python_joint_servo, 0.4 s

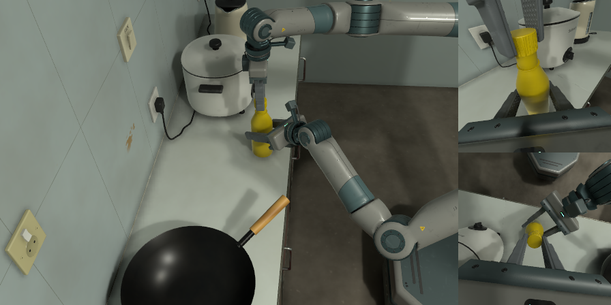R joints 90 2 -66 44 -107 107 -145, 775 -45 215, -1 0 -100, -7 100 0, 37. L joints 46 12 -45 92 -150 56 13, 789 -58 86, 68 -54 -50, -62 -78 0, 64. Torso joints 658. Camera 636 1018 1150, 16 -67 -73, -99 -15 -8
right.servo_j([1.579, 0.040, -1.155, 0.768, -1.873, 1.863, -2.522])
right.gripper.move(0.037)
left.servo_j([0.806, 0.217, -0.785, 1.601, -2.610, 0.979, 0.220])
left.gripper.move(0.064)
torso.move(0.658)

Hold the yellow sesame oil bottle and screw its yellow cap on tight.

right.servo_j([1.571, 0.052, -1.155, 0.799, -1.870, 1.866, -2.504])
right.gripper.move(0.025)
left.gripper.move(0.056)
